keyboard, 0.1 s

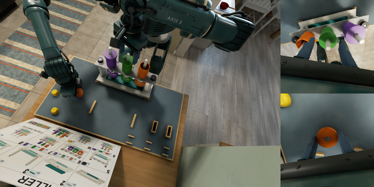R -222 603 246, 0 100 0, -9 0 100, 51. L 12 403 333, -1 100 0, -74 0 68, 62. Base. Camera 1416, 13 91 39, 99 -14 0

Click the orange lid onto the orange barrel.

R> d13 r22 w3 x10 L> d5 r12 s13 q1 x11
